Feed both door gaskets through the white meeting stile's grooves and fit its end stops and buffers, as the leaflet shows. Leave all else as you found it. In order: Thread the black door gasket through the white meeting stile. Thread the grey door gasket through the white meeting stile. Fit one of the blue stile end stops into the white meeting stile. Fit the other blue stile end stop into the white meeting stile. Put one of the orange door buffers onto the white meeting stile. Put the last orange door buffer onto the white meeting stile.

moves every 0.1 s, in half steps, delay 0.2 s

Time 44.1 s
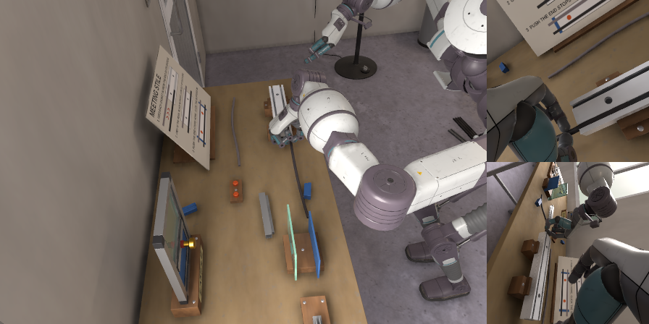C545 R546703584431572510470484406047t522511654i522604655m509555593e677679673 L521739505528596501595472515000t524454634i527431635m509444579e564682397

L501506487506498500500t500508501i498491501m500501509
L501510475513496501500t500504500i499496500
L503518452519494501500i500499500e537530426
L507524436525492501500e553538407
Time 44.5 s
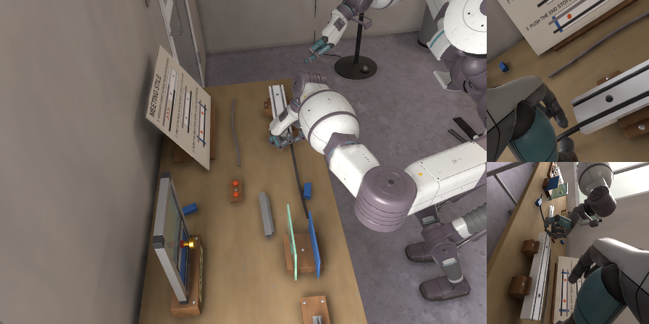C545 R546704584431572510470484406047t522511654i522604655m509555593e677679673 L521740504528596503595472515009t524463633i526421635m509446590e565682395

L507528426527494502500e568542395
L505526427525496501500
L506524440519498501500
L505518459513498501500
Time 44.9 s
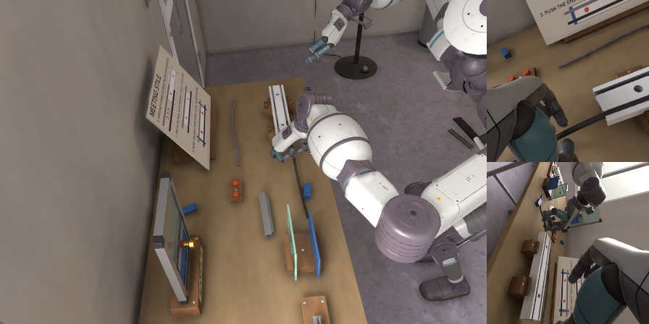C545 R546703584431572510470484406047t522511654i522604655m509555593e677679673 L522744493526595520595471514010t524464633i526420635m509446593e575690378

L502508479
L500502494
hold
L500500500500500500500
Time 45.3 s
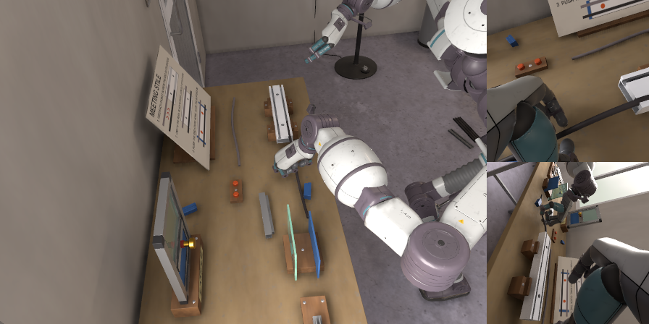C545 R546703584431572510470484406047t522511654i522604655m509555593e677679673 L523748484525592529595471513011t524464633i526420635m509446593e585695366

Lt500498500i500502500
Lt500495500i500505500
hold
Li501505500
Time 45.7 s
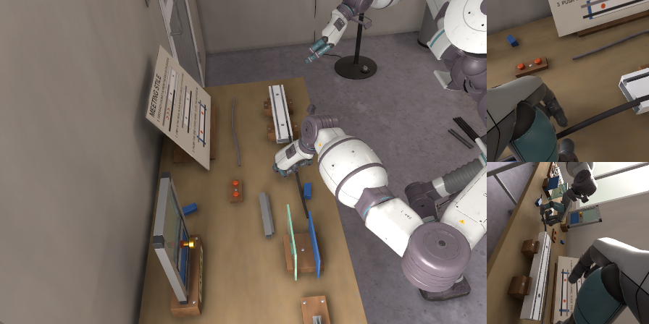C545 R546703584431572510470484406047t522511654i522604655m509555593e677679673 L523748484525592529595471513010t524463633i526420635m509446593e585695366

Lt500498500i501505500
Li501505500
Lt500498500i500505500
Lt500497500i500505500
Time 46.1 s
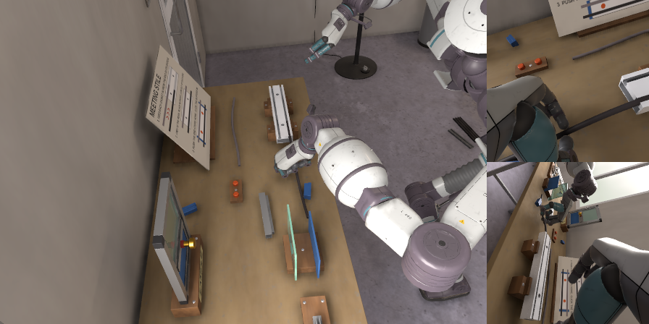C545 R546703584431572510470484406047t522511654i522604655m509555593e677679673 L523748484525592529595471513002t524459633i527426635m509446593e585695366

Lt500496500i500505500
Lt500495500i501506499
Lt500498499i501503498
Lt500495497i501506496m500500498
Lt501492496i502508495m500501496
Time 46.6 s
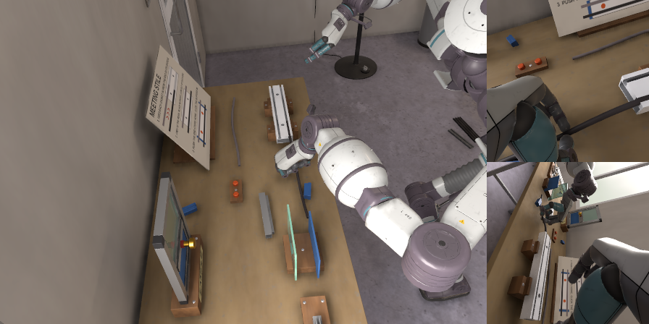C545 R546703584431572510470484406047t522511654i522604655m509555593e677679673 L523748484525592529595471513000t524457635i527431637m509446593e585695366

hold
L499500502m500500496
L498496506496502500500m500500496
L498488512489502500500m500500496
L497480518481504499500m500500496
